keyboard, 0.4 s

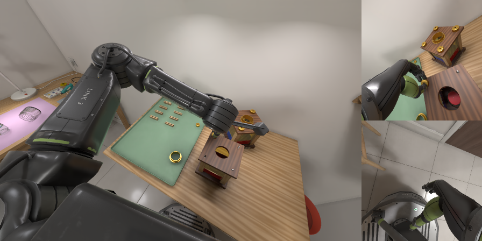R 267 980 -258, -37 77 52, 52 64 -57, 96, tips 15 -12 123, 21 106 124, 4 106 125, -13 107 122, -28 104 102. L 141 398 288, 0 100 0, -34 0 -94, 9, tips 14 -35 123, 24 -59 124, 6 -60 124, -10 -42 56, -22 -41 51. Base. Head 19 48. Camera 1424, 0 74 67, 100 0 0

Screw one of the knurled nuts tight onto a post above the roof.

L> d1 f1 w2 x9
